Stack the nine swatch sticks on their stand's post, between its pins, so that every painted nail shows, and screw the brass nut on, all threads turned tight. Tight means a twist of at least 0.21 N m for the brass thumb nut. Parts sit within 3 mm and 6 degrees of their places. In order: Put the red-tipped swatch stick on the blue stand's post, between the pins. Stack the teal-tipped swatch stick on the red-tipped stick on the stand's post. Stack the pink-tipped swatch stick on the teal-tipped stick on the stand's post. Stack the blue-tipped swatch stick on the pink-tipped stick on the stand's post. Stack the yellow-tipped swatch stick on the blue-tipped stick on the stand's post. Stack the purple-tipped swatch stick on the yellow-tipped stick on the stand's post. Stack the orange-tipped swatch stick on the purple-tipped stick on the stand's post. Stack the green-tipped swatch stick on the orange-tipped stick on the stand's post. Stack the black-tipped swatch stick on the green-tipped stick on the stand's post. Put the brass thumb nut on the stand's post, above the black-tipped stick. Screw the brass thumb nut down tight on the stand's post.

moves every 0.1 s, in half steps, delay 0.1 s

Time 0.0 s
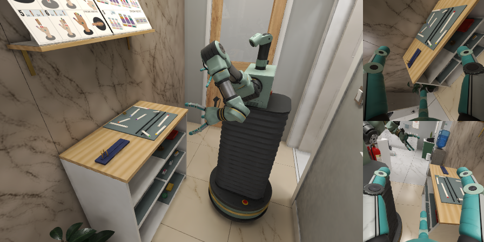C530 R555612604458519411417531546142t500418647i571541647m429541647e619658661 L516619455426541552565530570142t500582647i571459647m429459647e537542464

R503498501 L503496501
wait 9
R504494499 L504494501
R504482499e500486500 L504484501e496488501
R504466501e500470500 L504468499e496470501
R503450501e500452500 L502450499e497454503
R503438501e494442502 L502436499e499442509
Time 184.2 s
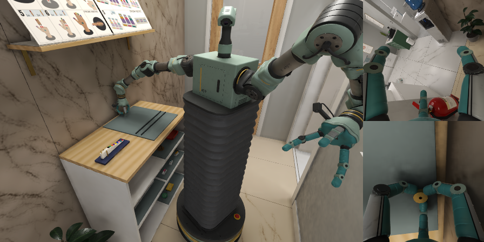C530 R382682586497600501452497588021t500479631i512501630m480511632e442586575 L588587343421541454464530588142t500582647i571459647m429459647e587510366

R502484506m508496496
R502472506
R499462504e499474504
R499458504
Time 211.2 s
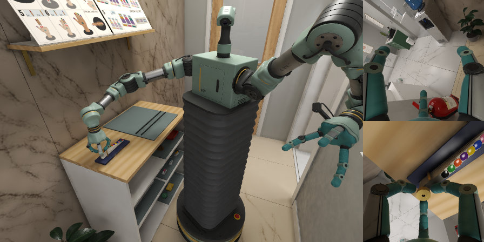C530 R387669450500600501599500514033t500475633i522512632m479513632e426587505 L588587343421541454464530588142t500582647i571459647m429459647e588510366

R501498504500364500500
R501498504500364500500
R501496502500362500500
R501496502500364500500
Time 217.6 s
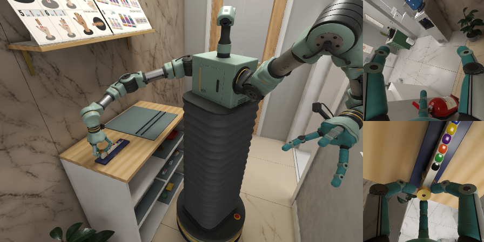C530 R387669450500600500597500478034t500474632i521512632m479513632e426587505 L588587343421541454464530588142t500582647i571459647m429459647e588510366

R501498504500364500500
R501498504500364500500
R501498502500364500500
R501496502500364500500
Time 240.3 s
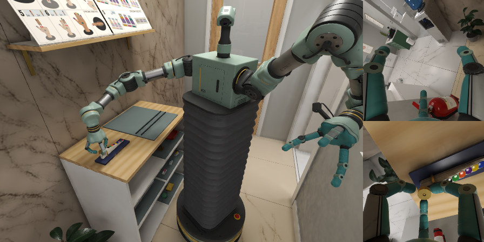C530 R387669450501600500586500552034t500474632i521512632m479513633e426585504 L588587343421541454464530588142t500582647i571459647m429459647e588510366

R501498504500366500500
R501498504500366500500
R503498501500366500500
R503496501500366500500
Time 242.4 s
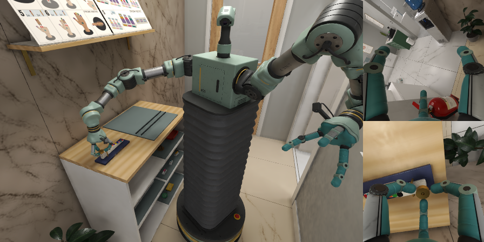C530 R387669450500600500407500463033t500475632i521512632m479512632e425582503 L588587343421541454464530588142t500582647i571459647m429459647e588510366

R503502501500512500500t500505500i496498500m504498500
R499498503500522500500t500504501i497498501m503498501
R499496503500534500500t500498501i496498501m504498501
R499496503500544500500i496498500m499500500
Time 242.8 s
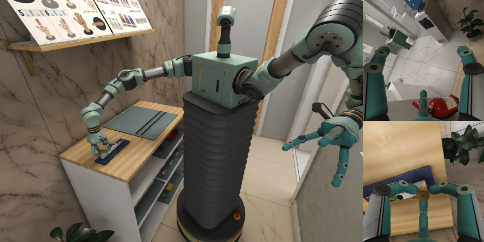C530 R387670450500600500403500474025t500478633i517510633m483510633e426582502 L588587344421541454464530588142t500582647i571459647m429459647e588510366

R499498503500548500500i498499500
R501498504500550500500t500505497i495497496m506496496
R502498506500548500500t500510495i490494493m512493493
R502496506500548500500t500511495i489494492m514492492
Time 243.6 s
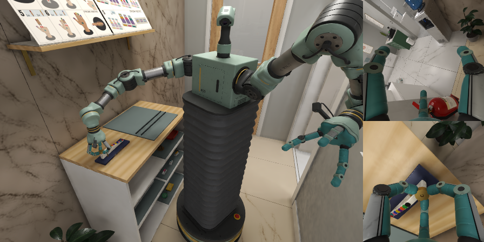C530 R387670450500600500405500531021t500479632i515507631m486511632e425583503 L588586344421541454464530588142t500582647i571459647m429459647e588510366

R503496503500548500500t500510494i487495491m510489491
R503496503500540500500
R503496501500528500500
R503496501500520500500
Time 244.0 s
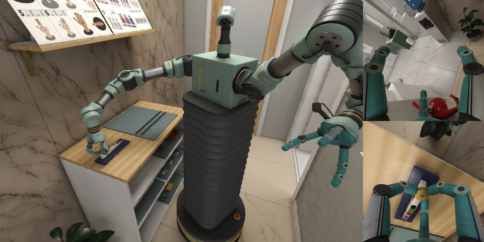C530 R387670450500600500414500551020t500480632i515507631m486511631e425583503 L587587343421541454464530588142t500582647i571459647m429459647e588510366

R503496501500516500500
R503496501500516500500
R503496501500516500500
R503496501500518500500
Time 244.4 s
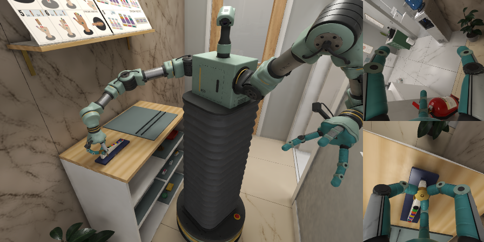C530 R387670450501600500420501560020t500480632i515507631m486511631e425583503 L587586344421541454464530588142t500582647i571459647m429459647e588510366

R503496501501518502500
R503496503501518502500i487496492m509488492
R503496501500516500500
R503496501500516500500
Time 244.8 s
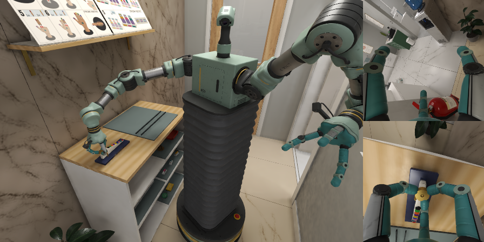C530 R387670450500600500426500567020t500480632i515508631m486511631e425583503 L587586344421541454464530588142t500582647i571459647m429459647e588510366

R503496501500518500500
R503496503498528501500
R503496503498536501500m509487491
R503496503500536500500
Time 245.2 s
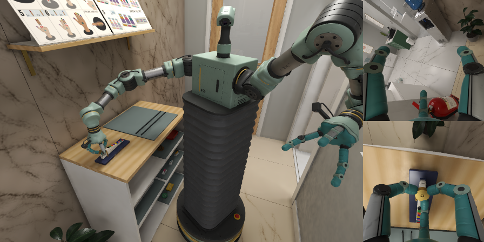C530 R387670450500600500437501578020t500480632i515508631m486511631e425584504 L587586344421541454464530588142t500582647i571459647m429459647e588510366

R503496501500528500500
R503496501500522500500
R503494501500518500500
R503496501501518502500
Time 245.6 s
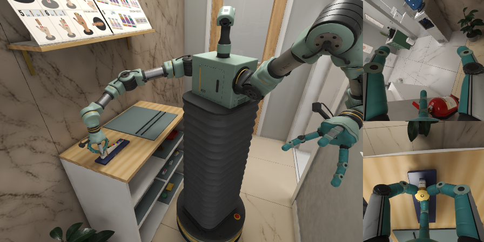C530 R387670451501600500449500586020t500480632i515507631m486511631e425584504 L588586344421541454464530588142t500582647i571459647m429459647e588510366

R503496501501516502500i486497492m508486491
R503496501500518500500
R503494501500518500500
R503498501500496500500
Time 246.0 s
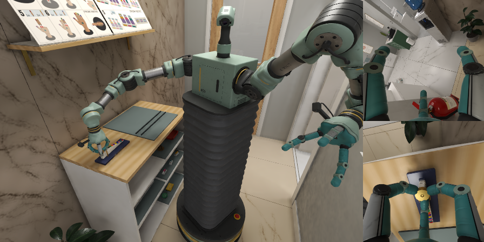C530 R387670451500600500456500590020t500480632i514508631m486511631e425584504 L588586344421541454464530588142t500582647i571459647m429459647e588510366

hold
hold
hold
hold
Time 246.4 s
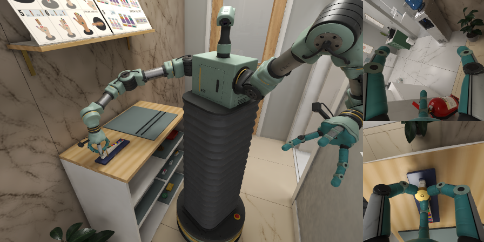C530 R387670451500600500453500588020t500480632i514508631m486510631e425584504 L588586344421541454464530588142t500582647i571459647m429459647e588510366

R503496503500514500500t500511493i485495491m510485489
R503496503500526500500i485495490
R503496503500538500500t500512493m511484488
R503496503500540500500
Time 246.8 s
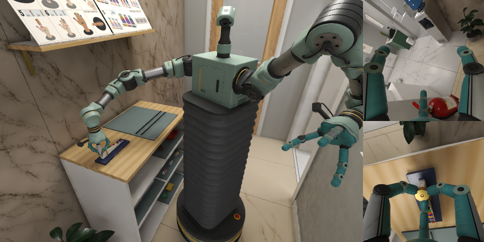C530 R387670451500600500464500593020t500480632i514508631m486510631e425584504 L587586344421541454464530588142t500582647i571459647m429459647e588510366

R503496501500542500500
R503496501500540500500
R503496501500534500500
R503496501501524502500
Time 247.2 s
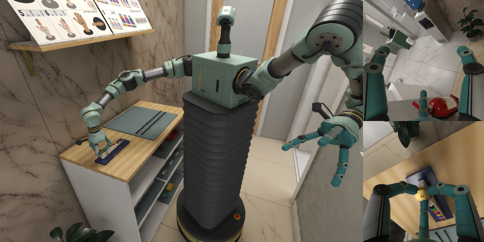C530 R387670451500600500485500599020t500480632i514508631m486510631e425584504 L588586344421541454464530588142t500582647i571459647m429459647e588510366

R503496501501518502500
R503496501500516500500
R503498501500498500500m510483489
hold
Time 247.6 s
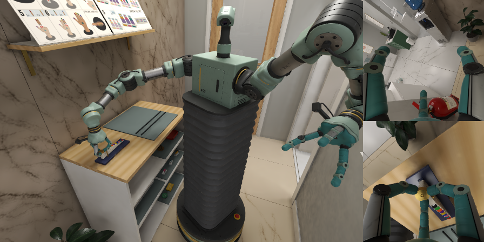C530 R387670451500600500491500600020t500480632i514508631m486510631e425584504 L588586344421541454464530588142t500582647i571459647m429459647e588510366

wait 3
R503496501t500508495i489497493m508488492
Rt500503499i496499499m502496499
R503494501t500499500i501500500m499500500
R503492501
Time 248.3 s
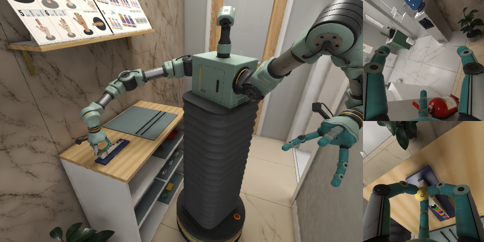C530 R387670451500600500489500599022t500479632i515508632m486511632e425584504 L588586344421541454464530588142t500582647i571459647m429459647e588510366

R503486503t500498499i501501499m498500499
R503478503t500500499i499500499m500499499
R506464506499498503500t500494499i505504499m494502499
R515454512496494506500t500496501i506504500m494502500
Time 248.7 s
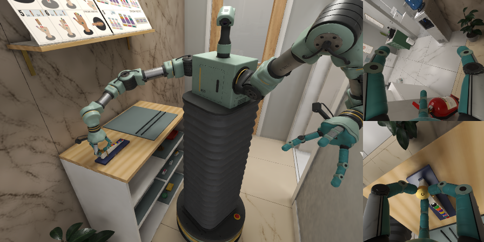C530 R387667451500600500489500599026t500477631i517509631m484512631e425582505 L588587343421541454464530588142t500582647i571459647m429459647e588510366

R530442519494488513500t500490503i512507503m487505503
R545436531490482520500t500496503i504503501m495501501
R560430536488476526500t500494503i509505505m491504505
R570428541487472530500t500496503i505503503m495502503
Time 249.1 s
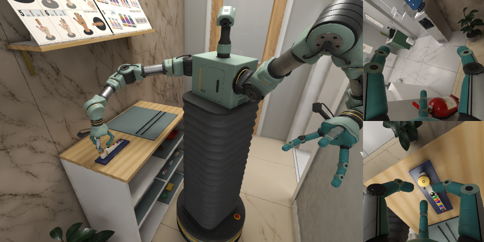C530 R393657454489599495480503598045t500469634i525515634m474515633e423573520 L588587343421541454464530588142t500582647i571459647m429459647e588510366

R574432539487470530500t500491509i512507512m488507512
R569442537489472529500t500493507i504502504m496502504
R555456529494478524500t500492508i509505509m491505509
R540468522495486517500t500491504i508505504m492505504
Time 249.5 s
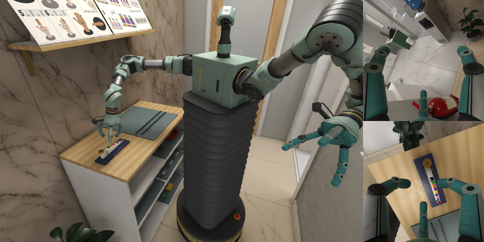C530 R403647460475596486465505594063t500460642i534520642m466520642e424567535 L588586344421541454464530588142t500582647i571459647m429459647e588510366

R523480511499492509500
R510490505
Rt500497501
Rt500498501
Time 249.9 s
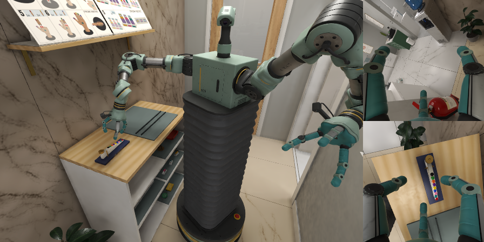C530 R407644461470594484460503592081t500452646i542525646m458525646e424565538 L587586343421541454464530588142t500582647i571459647m429459647e588510366

hold
hold
hold
hold
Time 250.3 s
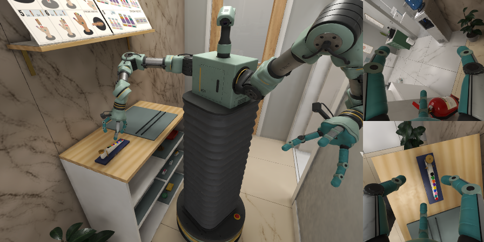C530 R407644462470594484460503592082t500451647i542525646m457525646e424565538 L588586344421541454464530588142t500582647i571459647m429459647e588510366

hold
hold
hold
hold
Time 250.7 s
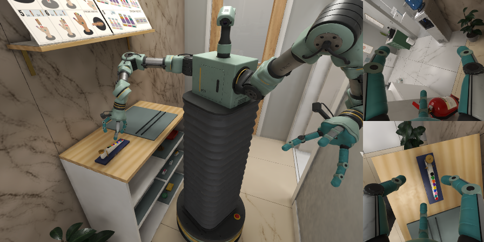C530 R407644461470594484460503592083t500451647i542525646m457525646e424565538 L588586344421541454464530588142t500582647i571459647m429459647e588510366

done
